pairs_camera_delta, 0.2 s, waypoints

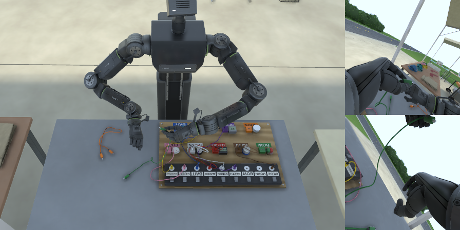R -170 167 1457, -11 96 26, 36 28 -89, 13, tips 14 21 90, 14 58 92, 5 36 63, -8 34 55, -18 33 50. L -34 69 1339, -85 -15 50, 47 -63 61, 2, tips 13 -28 104, 13 -48 106, 5 -37 53, -8 -36 47, -18 -35 43. Base. Camera 1436, 3 -61 -79

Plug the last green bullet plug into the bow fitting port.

R: position x=-38 y=+45 z=+27 rotation rx=+17.5 ry=-8.4 rz=-2.5 grip=+1 thumb thumb_x=+0 thumb_y=+0 thumb_z=+0 index index_x=+0 index_y=+0 index_z=+0 middle middle_x=+0 middle_y=+0 middle_z=+0 ring ring_x=+0 ring_y=+1 ring_z=-1 little little_x=+0 little_y=+0 little_z=+0 | L: position x=+0 y=+0 z=+0 rotation rx=+0.0 ry=+0.0 rz=+0.1 grip=-2 thumb thumb_x=+1 thumb_y=-12 thumb_z=-4 index index_x=+3 index_y=+13 index_z=-5 middle middle_x=+0 middle_y=+0 middle_z=+0 ring ring_x=+0 ring_y=+0 ring_z=+0 little little_x=+0 little_y=+0 little_z=+0 | base forward=+0 left=+0 turn_left=+0.0
